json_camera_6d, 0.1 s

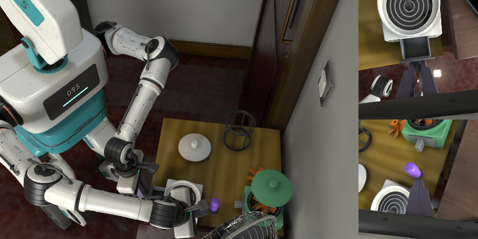R 74 278 1155, 44 19 88, 10 96 -25, 0. L -110 236 1202, 19 60 78, -15 80 -58, 13. Base. Camera 1145, 1 -59 -81
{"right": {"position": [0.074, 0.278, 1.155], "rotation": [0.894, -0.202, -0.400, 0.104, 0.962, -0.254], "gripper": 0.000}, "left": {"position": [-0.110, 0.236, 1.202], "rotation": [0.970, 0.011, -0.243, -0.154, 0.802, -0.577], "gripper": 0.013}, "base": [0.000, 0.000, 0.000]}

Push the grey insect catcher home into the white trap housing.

{"right": {"position": [0.069, 0.278, 1.167], "rotation": [0.905, -0.198, -0.376, 0.109, 0.964, -0.244], "gripper": 0.000}, "left": {"position": [-0.083, 0.241, 1.203], "rotation": [0.968, 0.002, -0.250, -0.151, 0.801, -0.579], "gripper": 0.000}, "base": [0.000, 0.000, 0.000]}
